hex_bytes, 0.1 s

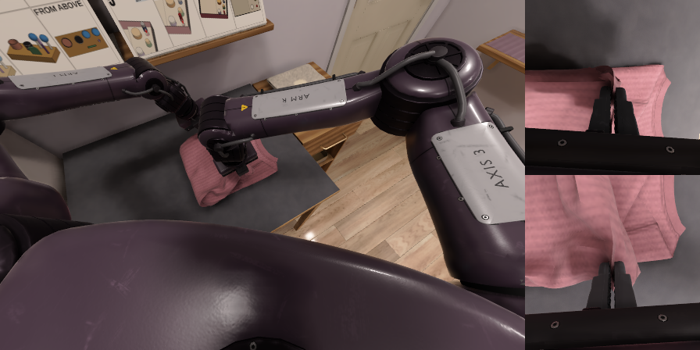R -70 518 305, 1 95 32, 87 -16 46, 4. L -198 535 492, 26 91 33, 86 -37 35, 4. Base. Head 11 62. Camera 658, 0 88 47, 100 0 0

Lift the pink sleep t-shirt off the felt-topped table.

7E181C8617758067D9F697FA81383C78B7F67E6F77800800800800800
